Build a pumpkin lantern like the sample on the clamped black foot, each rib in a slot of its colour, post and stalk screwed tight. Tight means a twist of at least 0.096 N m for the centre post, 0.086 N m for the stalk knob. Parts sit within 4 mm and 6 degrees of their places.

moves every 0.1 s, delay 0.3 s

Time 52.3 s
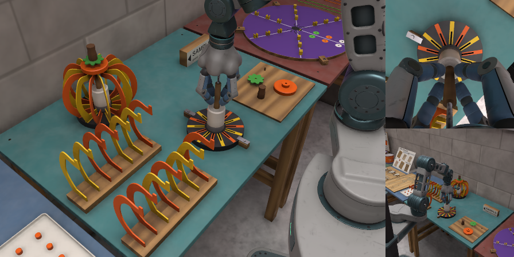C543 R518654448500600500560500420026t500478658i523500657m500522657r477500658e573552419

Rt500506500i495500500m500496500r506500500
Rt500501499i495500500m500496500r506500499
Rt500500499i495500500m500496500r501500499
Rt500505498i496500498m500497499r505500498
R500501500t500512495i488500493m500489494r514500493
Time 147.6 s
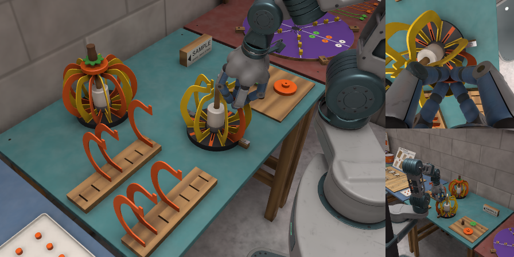C543 R528646434486598515488513402013t500484657i516500657m500516657r484500657e599550404

R500493500i501500501m500501500
R499484500t500499500e506499503
R493473500497499498500
R485466500494498495500
R467469500493497492500
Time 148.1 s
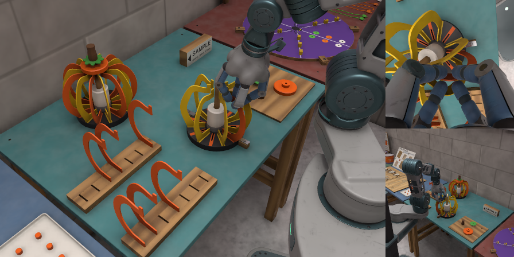C543 R528643434486598515487514402018t500482657i518500657m500518657r482500657e601549405

R453477500493495492500
R445486500493494493500
R443492499494494494500
R441497498496494495500
R441501498496493496500
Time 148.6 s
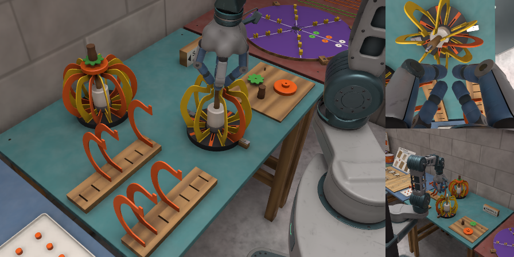C543 R511629434496600503495503400018t500481657i519500658m500519657r482500657e580548409

R442504498496493497500
R443507499496494496500
R445514499496494495500
R451522499495495495500
R467528499496497496500
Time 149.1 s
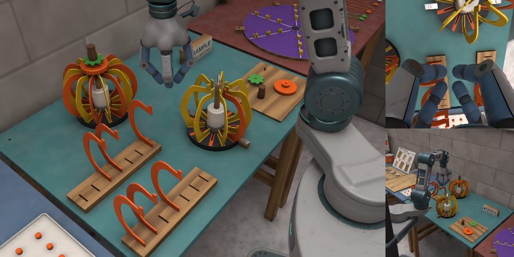C543 R478630433507600494508494401018t500481657i519500658m500519657r482500657e545554415

R484530499497498497500
R495526500
R499520500
R500511500
hold
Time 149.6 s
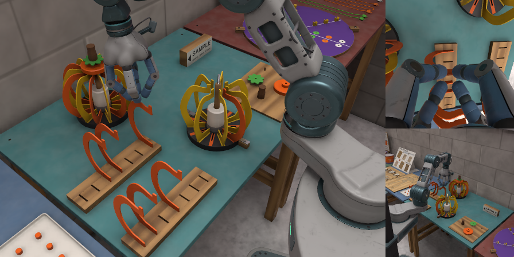C543 R466643432514598489512487402018t500481657i519500658m500519657r482500657e524565419

hold
hold
Rt500504500i495500500m500495500r504500500
hold
Rt500505500i494500500m500495500r504500500
Rt500505500i494500500m500495500r505500500
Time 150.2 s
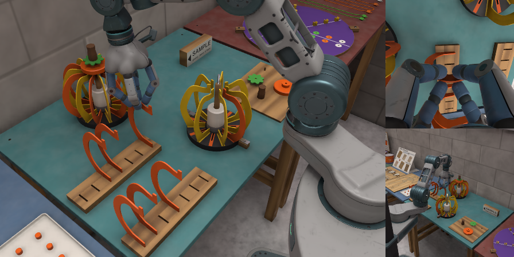C543 R466645432513599489512488401017t500482657i518500658m500518657r482500657e524566419

Rt500505500i499500500m500499500
Rt500502499i495500497m500496498r503500498
Rt500506496i488500493m500488493r510500494
Rt500510493i482500489m500482489r516500490
R500496500t500510494i482500489m500482489r517500490
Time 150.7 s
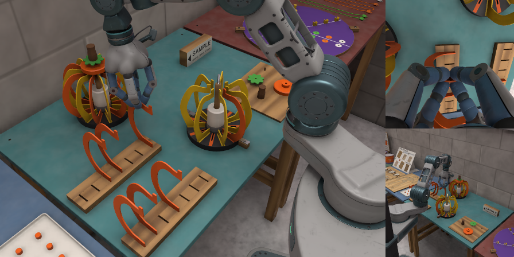C543 R466645432513599489512488401008t500487658i513500658m500514658r486500658e524566419

R500490500
R501478500501501502500i483500490
R503464500504502505500
R508454500507506507500
R513451501508512509500
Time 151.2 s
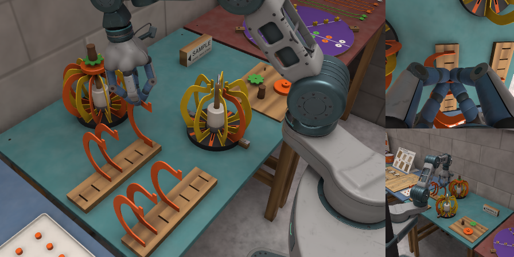C543 R466641432512599490512488401005t500488656i511500657m500512657r488500656e525564418

R520452503507519507500e539483490
R528455506504525503500
R535461508501532500500
R540468508499539499500
R545475509499543499500
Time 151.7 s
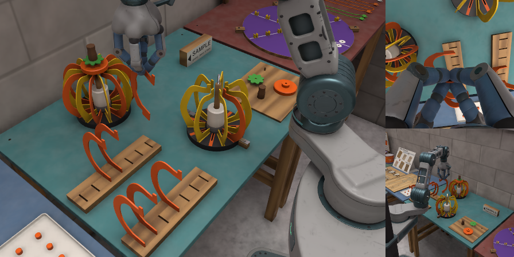C543 R474616434499600500485500401005t500488656i511500657m500512657r488500656e544554413

R549481510499546499500
R551486510499548499500
R551489510500549499500
R552491511500549499500
R553493511500549498500e537499489
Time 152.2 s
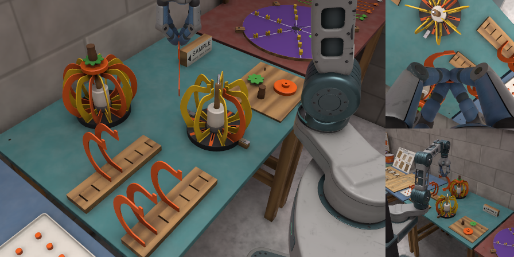C543 R498602439499600500419499441005t500488656i511500657m500512657r488500656e563549410

R552498511499549498500e535501489
R552505511499549499500
R547516510499545499500
R540529509500539499500e519504480
R530540507500529500500e513504481
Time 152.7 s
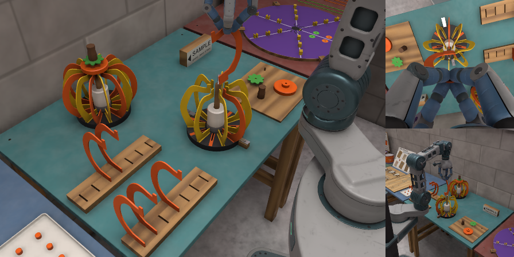C543 R526600445499600500404499528005t500488656i511500657m500512657r488500656e583549403

R519548504499519501500
R512545502499511503500
R505537501500505506500
R500527500501501508500
R495521500500500509500
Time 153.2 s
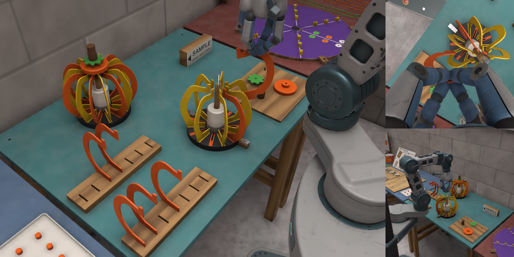C543 R540623448497600499428498570005t500488656i511500657m500512657r488500656e590550395

R490520500500500508500
R487524500500500506500
R489524500500499504500
R494520500
R498512500
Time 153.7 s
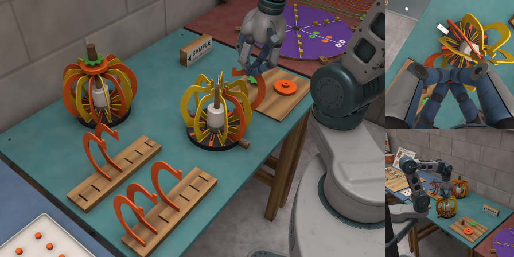C543 R536636448484599499430489570005t500488656i511500657m500512657r488500656e591550395

R500505500
R500501500
hold
hold
R500501500
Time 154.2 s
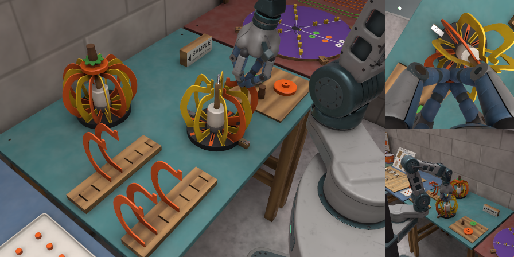C543 R535641448483598499429488570005t500488656i511500657m500512657r488500656e589549397

R500504501
R500507501
R500508500
R499505499
R500502499i483501491r516501491
R500500500
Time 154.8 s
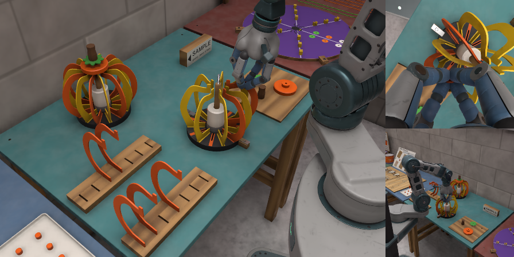C543 R535643448483599499429488570005t500488656i511500657m500512657r488500656e588549398

hold
R500501500t500507496i487501493m500487493r512501493
R500504500t500502499i496500498m500496498r504500498
R500507500t500499500i501500500m500501500r499500500
R500506500t500497500i503500500m500503500r497500500
Rt500496500i504500500m500504500r496500500
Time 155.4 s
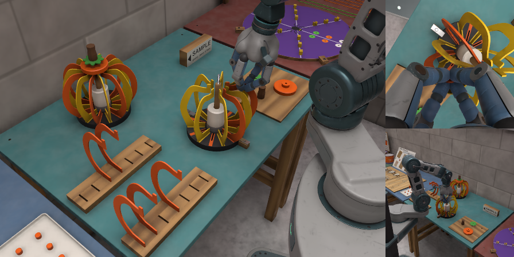C543 R535644448483598499429488570006t500488656i512500657m500512657r487500656e588549399

hold
hold
Rt500499500i503500500
R500498500t500499500m500501500r499500500
R500492500t500498501m500502500r498500501
